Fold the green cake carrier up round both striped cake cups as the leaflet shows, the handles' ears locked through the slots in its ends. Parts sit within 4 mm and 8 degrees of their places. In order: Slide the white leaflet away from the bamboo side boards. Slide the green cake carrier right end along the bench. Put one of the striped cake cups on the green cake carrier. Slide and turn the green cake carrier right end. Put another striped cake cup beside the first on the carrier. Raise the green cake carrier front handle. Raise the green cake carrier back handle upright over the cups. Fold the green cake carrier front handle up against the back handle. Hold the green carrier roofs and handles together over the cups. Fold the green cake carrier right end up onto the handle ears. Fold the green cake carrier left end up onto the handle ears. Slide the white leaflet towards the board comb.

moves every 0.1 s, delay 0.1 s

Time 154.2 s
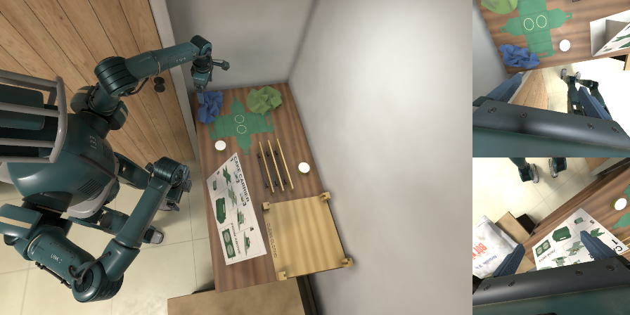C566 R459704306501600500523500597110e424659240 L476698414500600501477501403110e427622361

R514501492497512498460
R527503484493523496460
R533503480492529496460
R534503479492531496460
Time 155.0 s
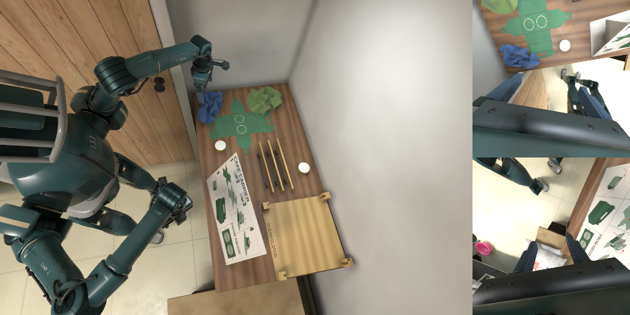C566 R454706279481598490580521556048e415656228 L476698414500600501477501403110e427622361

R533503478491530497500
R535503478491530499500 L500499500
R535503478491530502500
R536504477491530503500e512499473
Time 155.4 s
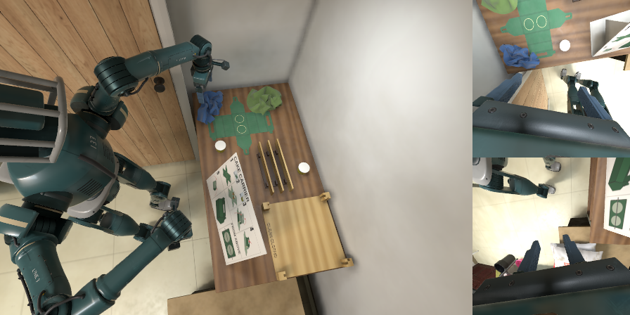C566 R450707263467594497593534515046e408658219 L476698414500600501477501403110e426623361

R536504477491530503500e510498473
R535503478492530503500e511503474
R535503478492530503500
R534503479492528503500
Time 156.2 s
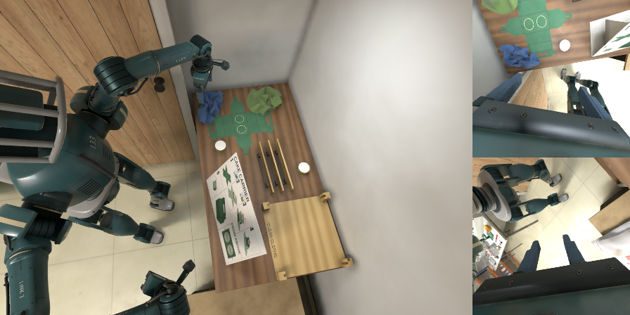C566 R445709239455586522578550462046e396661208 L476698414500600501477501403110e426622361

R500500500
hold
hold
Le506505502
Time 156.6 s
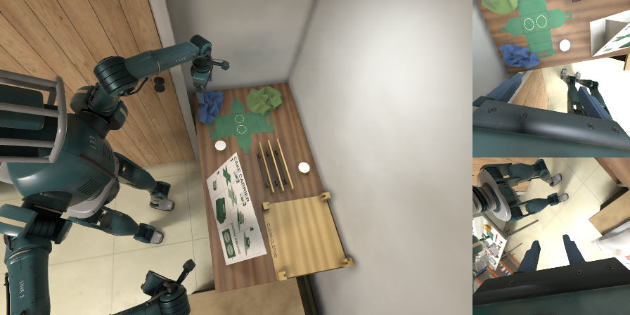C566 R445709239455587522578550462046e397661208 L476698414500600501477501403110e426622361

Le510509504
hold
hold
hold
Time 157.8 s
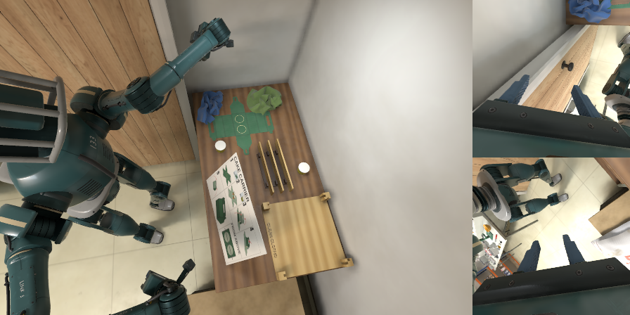C566 R444709239455587522578550462046e396661208 L464661441445564554480553418084e443639358

L496437495493489537500e505525517
L505439496493490537500e505526516
L516442498491491537500e506528513
L526445498489491537500e506528512
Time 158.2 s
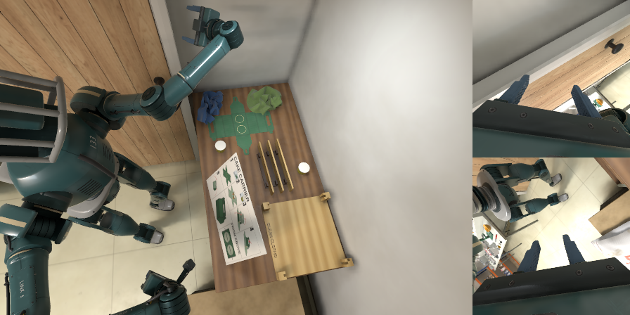C566 R445709239455587522578550462046e396661208 L463635439425518564471578445084e449649358

L538448495485491535500e510527508
L548450491483489531500e512525503
L555454484483485526500e512523501
L558460477484480521500e512527500
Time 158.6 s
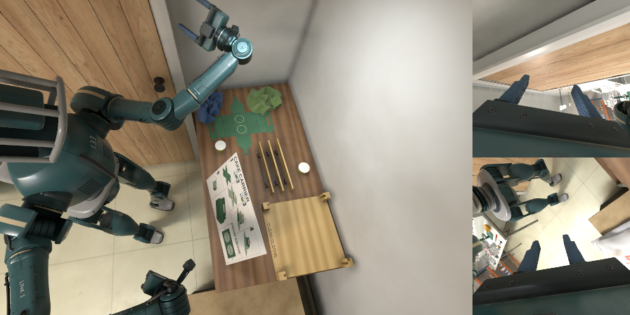C566 R445709239455587522578550462046e396661208 L466614420419469549449579466084e452659355

L558468470487476516500e511533501
L559475466491473511500e506535505
L559482462496470506500e500533508
L559489459500468502500e496532509
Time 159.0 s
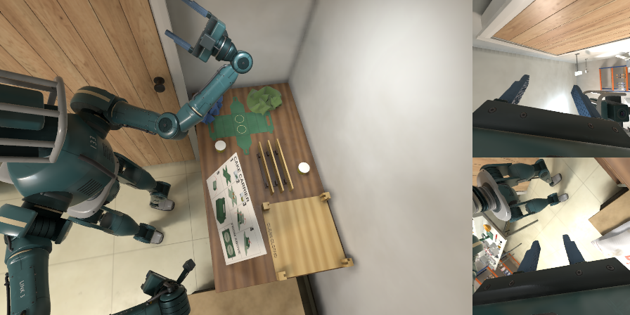C566 R445710239455587522578550462046e397661208 L461603393415449513449574455084e455673352

L560498457505466499500e492530511
L561506458510466497500e487528513
Re500500500 L559516460515468494500e483525514
L558525463519469491500e478524516
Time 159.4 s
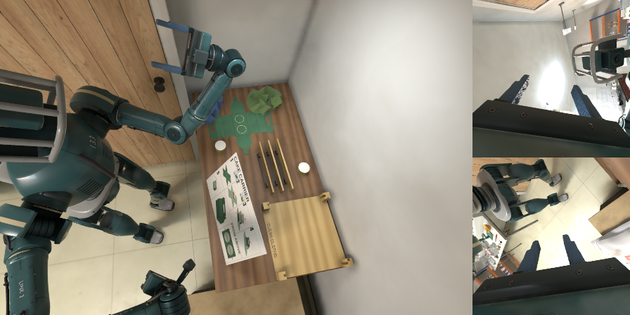C566 R445710239455587522578550462046e397660208 L453604363413461471485578439084e458684358

L556533468523471490500e474521517
L554540473527474489500e470516518
L550548478531479489500e468512517
L546554483533483490500e466507517
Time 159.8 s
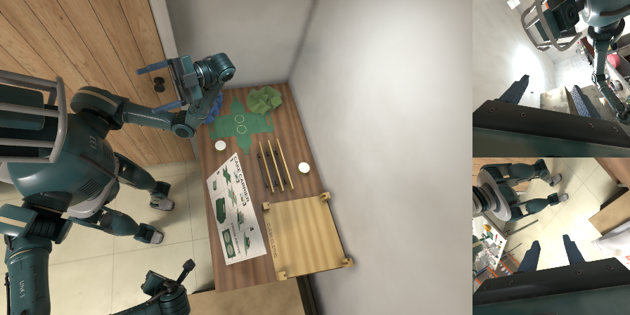C566 R445709239455587522578550462046e396661208 L449620337420494440539572442084e460691371

L541559488534488491500e465503516
L537563493535492492500e464501514
L532565497534496495500e467495512
L527566500533500499500e470490510
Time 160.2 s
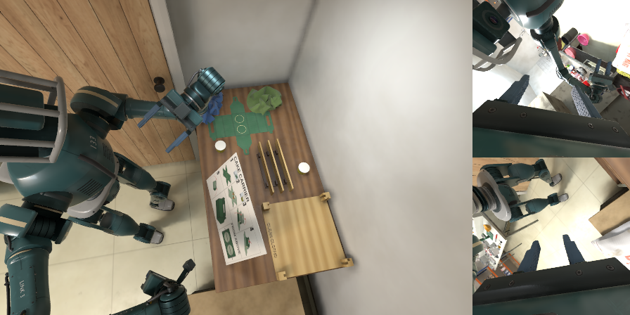C566 R445709239455587522578550462046e397660208 L451646320436535431576545453084e461692386

L523568501531503503500e478489507
L519568501529506506500e483486505
L515568499526508509500e490486503
L511568499524509512500e498487501
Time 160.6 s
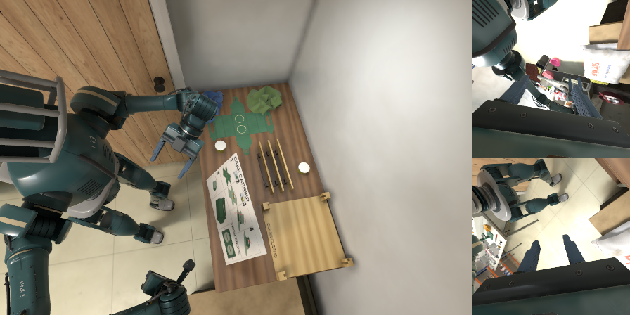C566 R445710239455587522578550462046e397661208 L454675312451569447585525454084e461687393

L507568497523510516500e507487499
L503568496522510518500e512483497
L499567496521510520500e515481496
L495566498522509522500e522479493
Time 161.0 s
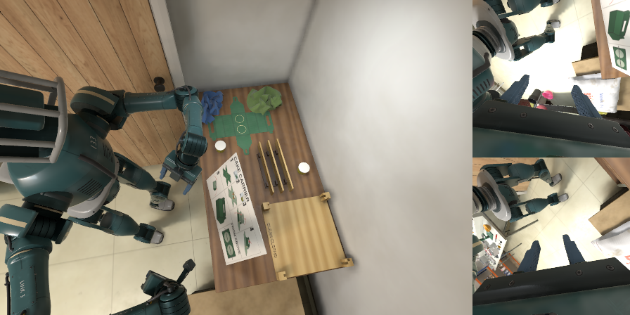C566 R445709239455587522578550462046e397661208 L453704310463591482583524450084e461681389

L491564499524509524500e529477489
L487561502526508525500e535476484
L484554506529508524500e539474479
L483544510528507521500e539477476
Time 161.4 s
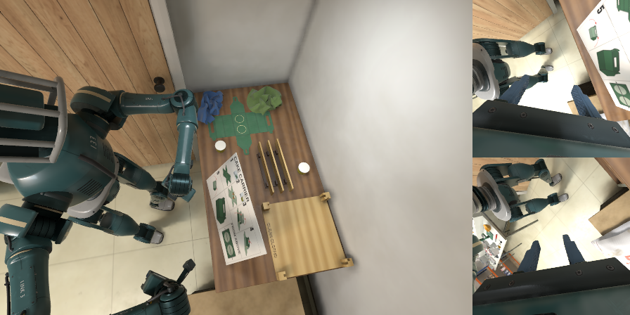C566 R445710239455587522578550462046e396661208 L452730315486595529583527451084e460671373

L488526508518505513500e526487483
L495509504507502505500e510495493
hold
hold
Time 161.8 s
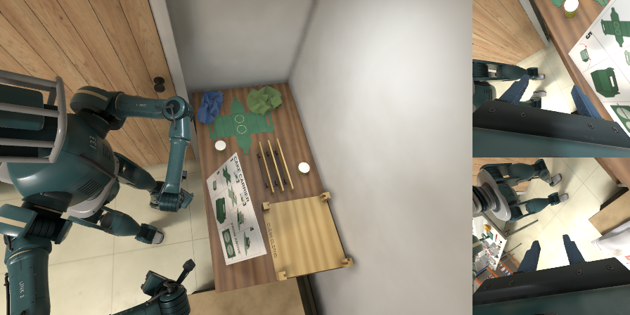C566 R445709239455587522578550462046e397660208 L453737319498589545584526452084e458667366

hold
B503500506
B507500517
B513500530
B518499542
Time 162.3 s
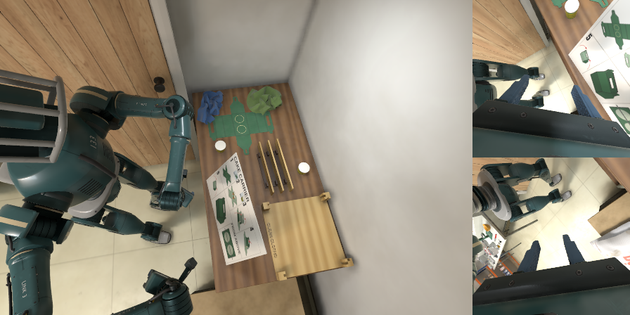C566 R449709242455587521579550465046e405661210 L455737321497589545585526455084e459667370

B523499553
B526500562
B529501569
B531501575
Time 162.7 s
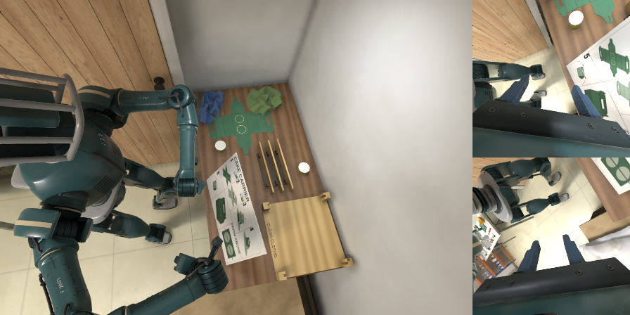C566 R472709255452587513584550478046e435660217 L465737334489589543591526469084e461667384

B533500578
B534500579
B533500578
B532501576
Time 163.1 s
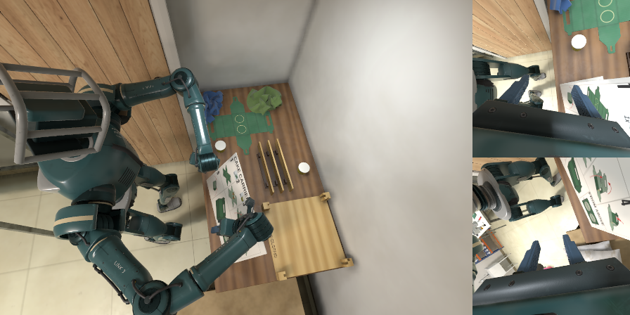C566 R500710280450587502586550498046e473660235 L475737356480589540596526491084e460667404

B530501571
B527500563
B523500555
B518500545
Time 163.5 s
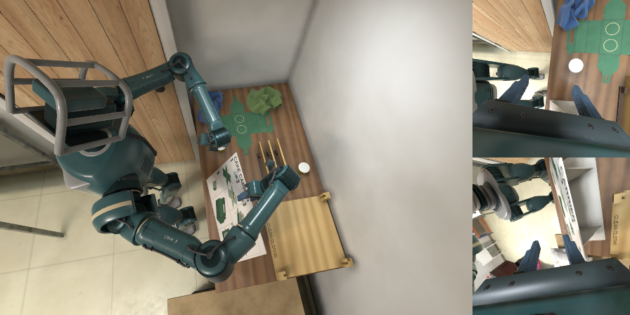C566 R519710308451586491585550515046e500660257 L479737377472590535596526510084e455667420

B514500533
B509499521
R500500499500500500500
hold
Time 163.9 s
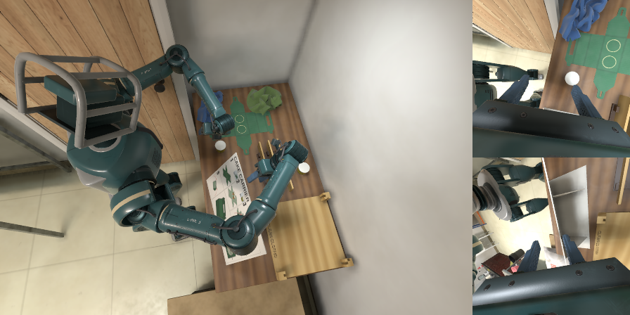C566 R525710321451586487583550523046e509660266 L480737386469589532595526519084e453667425

hold
hold
hold
hold
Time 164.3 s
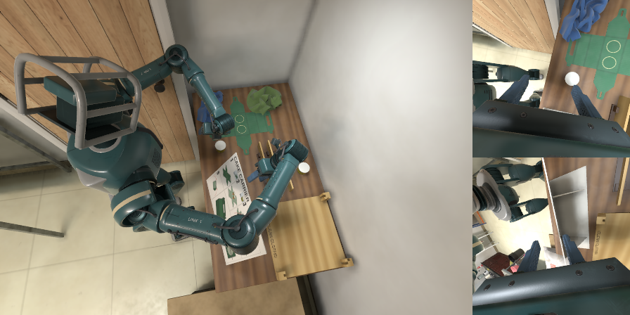C566 R525709320451586487584550522046e509660265 L480737385469589532595526518084e453667425

hold
R500507500 L502520506498500493500
R500515500 L505540513496499486500
R500519501 L506549516495499484500
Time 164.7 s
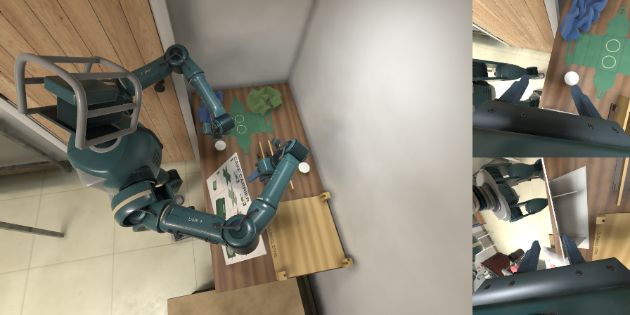C566 R525711320452587487584550522046e509662265 L481742386473592528596522517084e451672429

R500518501 L507547515496499484500
R500518500 L507547514496499484500
R500516499 L507547515496499485500
R500510500 L507547516496500485500
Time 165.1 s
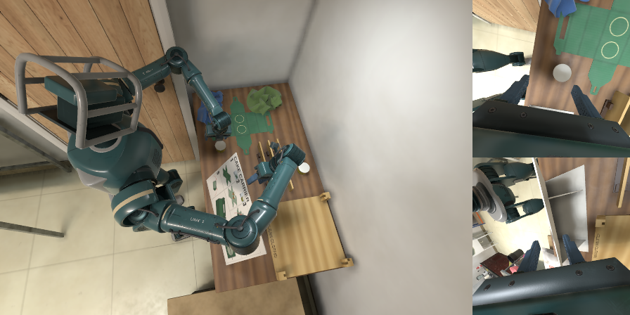C566 R525719320451586487583550522046e510665265 L487762391489599511598509516084e446683438

R500504500 L506544515496500487500
L503528509497500491500
hold
hold
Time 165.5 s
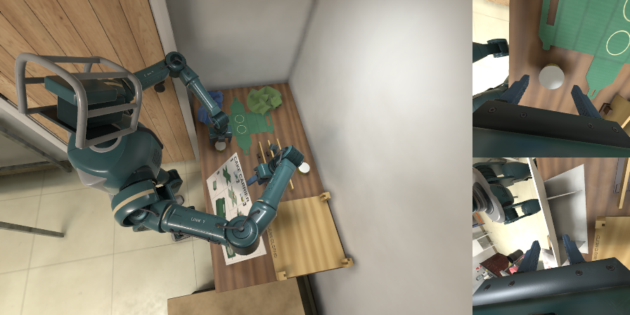C566 R525721321451586487584550522046e510665265 L491777394500600500599500516084e442691442

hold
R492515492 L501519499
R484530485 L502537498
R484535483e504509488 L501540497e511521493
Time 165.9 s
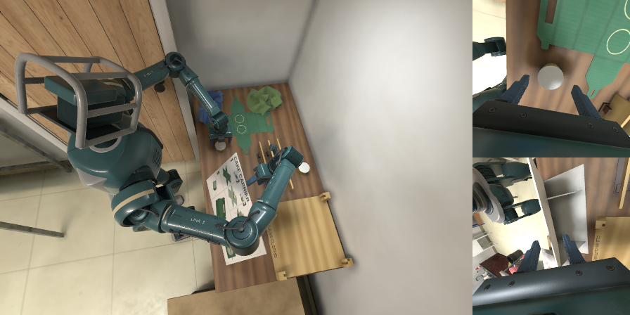C566 R522725320452587487584550522046e510668262 L491782394500600500599500516084e443696440

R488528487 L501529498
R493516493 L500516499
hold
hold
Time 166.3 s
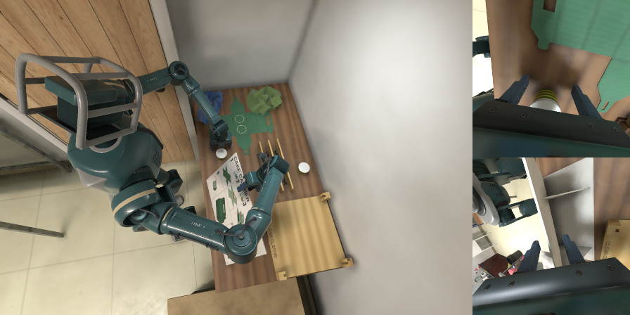C566 R516735318452587487584550522046e509669260 L491792393500600500599500516084e444700438

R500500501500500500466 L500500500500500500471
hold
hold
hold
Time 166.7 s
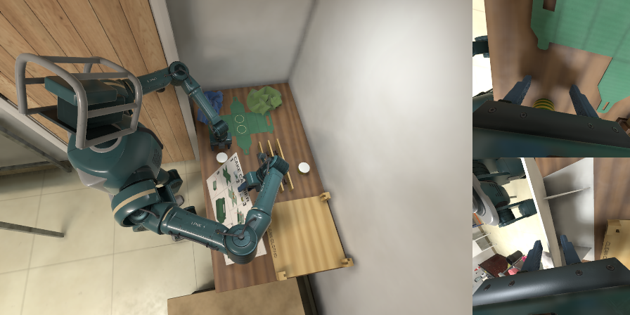C566 R516735318452587487584550522028e509669260 L491792393500600500599500516068e444700438

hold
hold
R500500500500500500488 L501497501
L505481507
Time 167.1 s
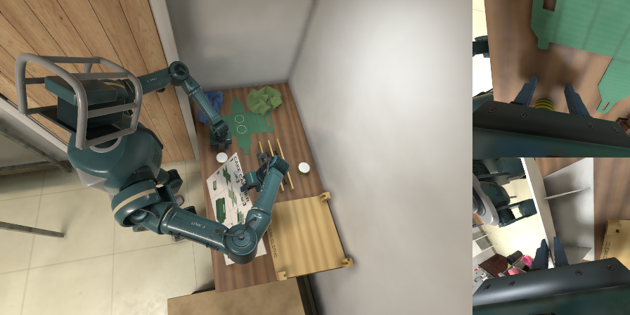C566 R516735318452587487584550522012e509669260 L491792393500600500599500516055e444699438

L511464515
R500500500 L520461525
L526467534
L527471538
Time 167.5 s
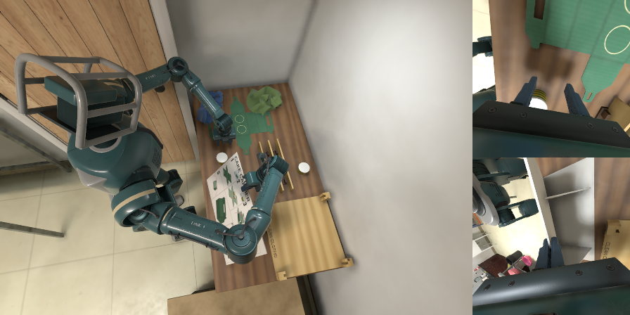C566 R516735318452587487584550523003e509669260 L500779397500600500599500516055e446693437

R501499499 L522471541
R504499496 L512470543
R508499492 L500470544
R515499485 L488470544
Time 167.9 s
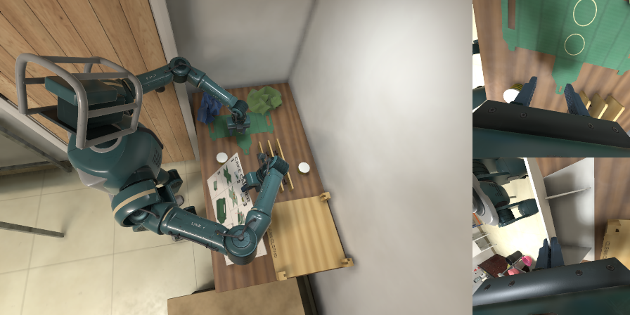C566 R516735317452587488584550522003e509670258 L515766409500600500599500516055e448689435

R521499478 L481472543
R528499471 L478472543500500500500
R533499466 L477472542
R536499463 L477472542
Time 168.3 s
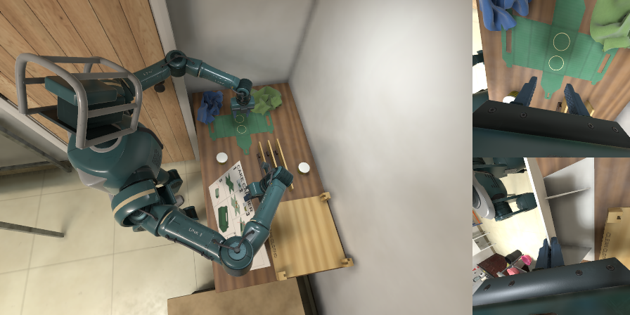C566 R520735303452587488584550523003e504672248 L518754429500600500599500516055e444684440

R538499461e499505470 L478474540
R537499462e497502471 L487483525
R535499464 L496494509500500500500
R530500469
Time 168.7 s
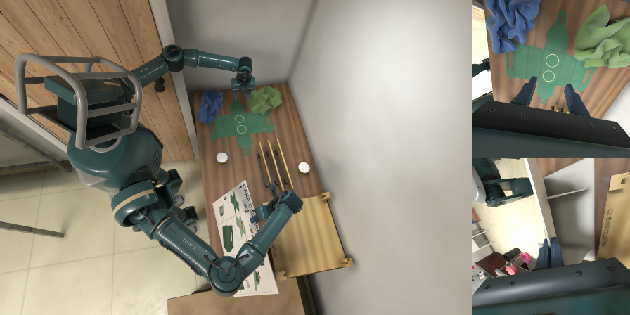C566 R526734282452587488584549523003e497674237 L518745444500600500599500516055e443681441

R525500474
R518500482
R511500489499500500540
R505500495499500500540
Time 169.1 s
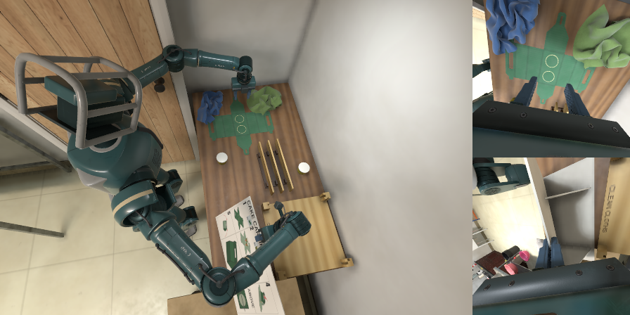C566 R529735269452587488584550523003e494676234 L518745444500600500599500516055e444681441

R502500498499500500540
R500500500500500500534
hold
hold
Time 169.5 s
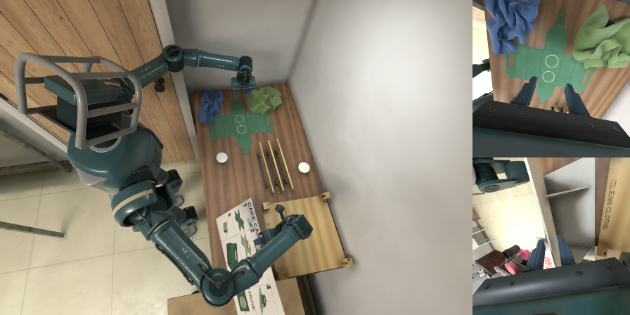C566 R529735267452587487584550522035e494676234 L518746444500600500599500516055e444681441

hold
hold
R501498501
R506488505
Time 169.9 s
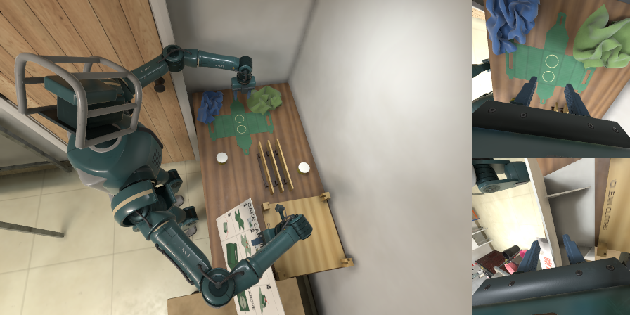C566 R530734267452587487584550522046e494676234 L518746444500600500599500516055e444682441

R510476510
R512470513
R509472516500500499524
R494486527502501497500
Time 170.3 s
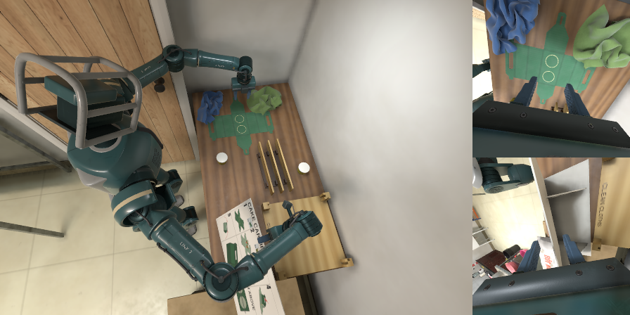C566 R536723270452587487584550522051e497672239 L518746444500600500599500516055e444681441

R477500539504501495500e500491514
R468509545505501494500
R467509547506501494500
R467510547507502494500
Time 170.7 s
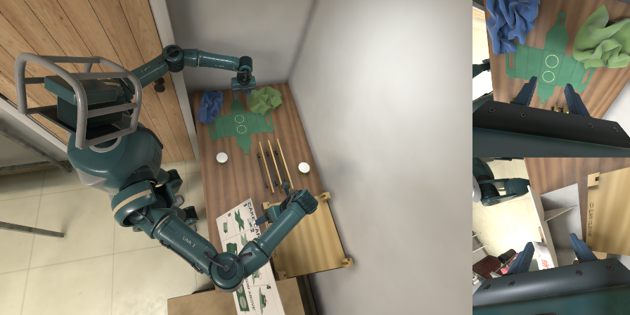C566 R535725291461592489589540522070e502669245 L518746444500600500599500516055e444682441

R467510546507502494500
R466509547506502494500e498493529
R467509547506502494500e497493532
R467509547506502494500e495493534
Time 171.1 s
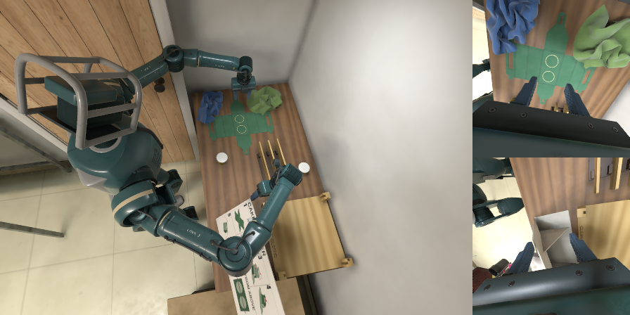C566 R532729315472596493594529520070e507667256 L518745444500600500599500516055e444682441

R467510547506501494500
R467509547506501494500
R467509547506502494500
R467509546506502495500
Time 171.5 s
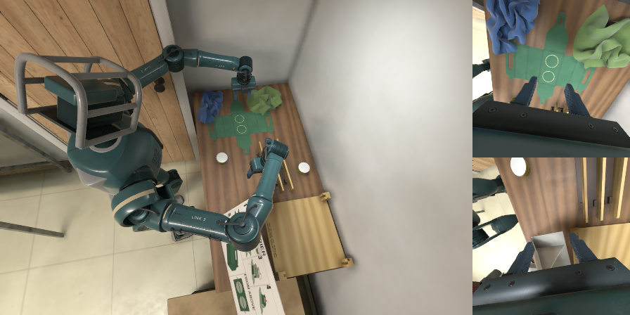C566 R530733339483599496597517519070e512665272 L518746444500600500599500516055e444682441

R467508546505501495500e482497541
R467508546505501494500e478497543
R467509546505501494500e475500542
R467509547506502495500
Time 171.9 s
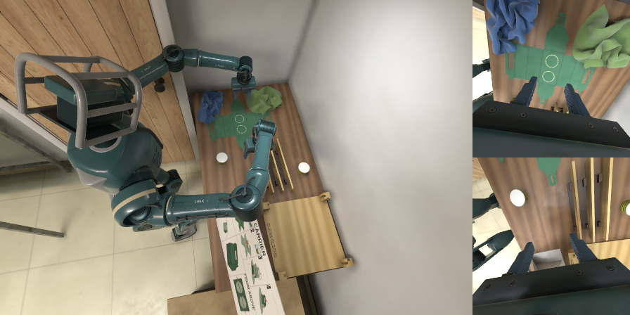C566 R527736363494600498598507518070e513665293 L518746444500600500599500516055e444682441

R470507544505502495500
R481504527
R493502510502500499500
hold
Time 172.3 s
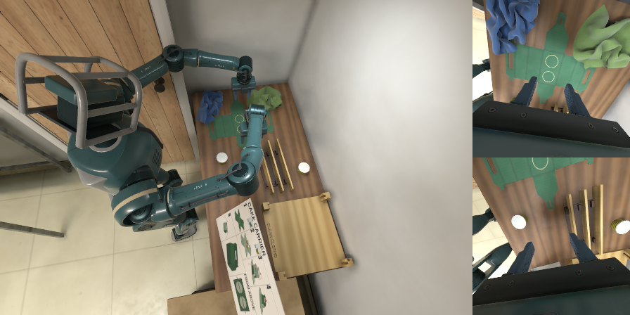C566 R526738377500600500599500516070e511666306 L518746444500600500599500516055e444682441

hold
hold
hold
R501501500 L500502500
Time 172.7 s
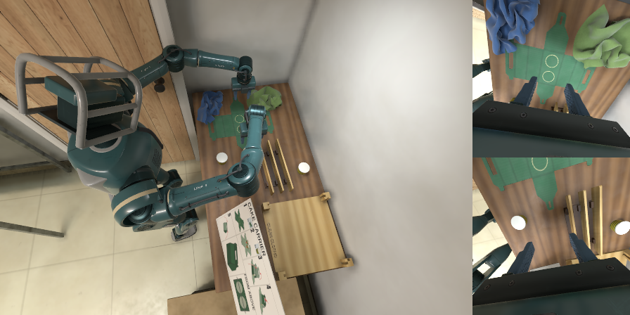C566 R526738377500600500599500516070e512666305 L518746444500600500599500516055e444682441

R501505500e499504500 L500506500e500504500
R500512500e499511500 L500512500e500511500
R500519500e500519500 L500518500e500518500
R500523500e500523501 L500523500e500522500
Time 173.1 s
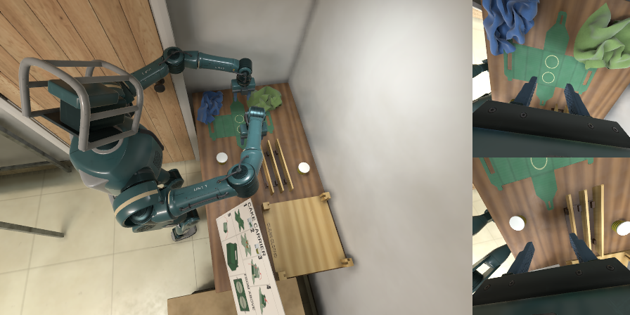C566 R526743377500600500599500516070e511671305 L518750444500600500599500516055e444686441

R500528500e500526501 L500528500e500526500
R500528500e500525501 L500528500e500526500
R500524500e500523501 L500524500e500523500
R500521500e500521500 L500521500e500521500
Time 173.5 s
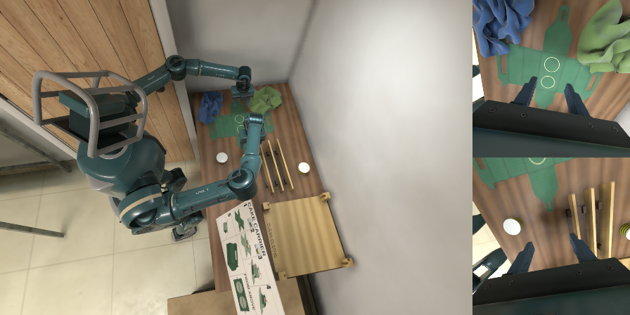C566 R526754377500600500599500516070e512681306 L518762444500600500599500516055e444696441

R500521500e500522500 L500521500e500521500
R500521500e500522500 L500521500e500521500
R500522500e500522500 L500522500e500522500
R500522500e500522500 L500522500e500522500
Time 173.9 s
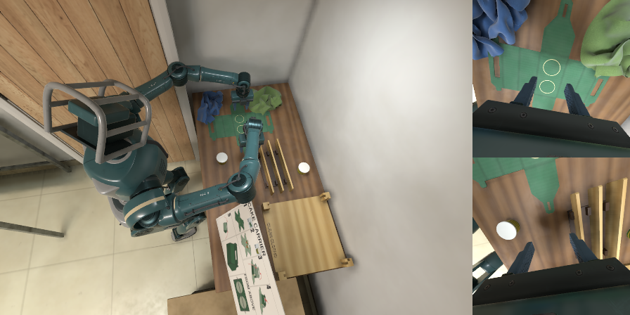C566 R526764377500600500599500516070e512691305 L518771444500600500599500516055e444706441

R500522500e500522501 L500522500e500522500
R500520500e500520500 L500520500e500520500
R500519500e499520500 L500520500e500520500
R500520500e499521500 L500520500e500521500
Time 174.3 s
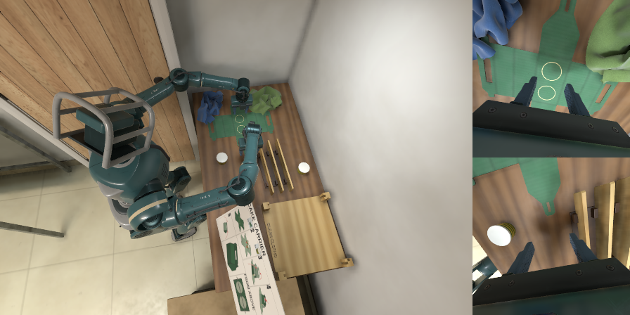C566 R526772377500600500599500516070e512699305 L518780444500600500599500516055e444714441

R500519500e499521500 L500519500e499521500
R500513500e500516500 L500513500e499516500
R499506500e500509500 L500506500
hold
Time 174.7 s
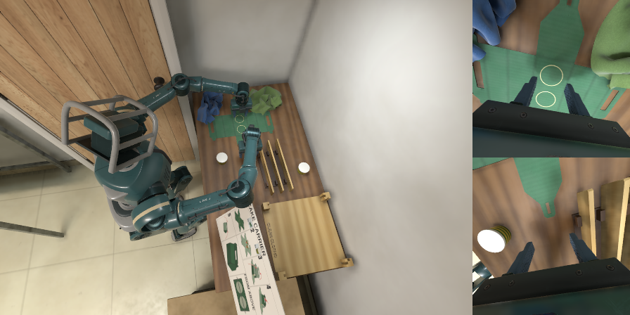C566 R526778377500600500599500516070e511706305 L518785444500600500599500516055e444721441

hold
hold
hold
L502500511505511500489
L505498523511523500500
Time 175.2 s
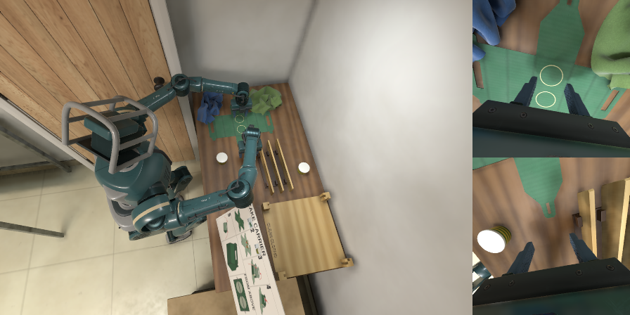C566 R526778377500600500599500516070e511706305 L519785445502600502599498510054e444721440

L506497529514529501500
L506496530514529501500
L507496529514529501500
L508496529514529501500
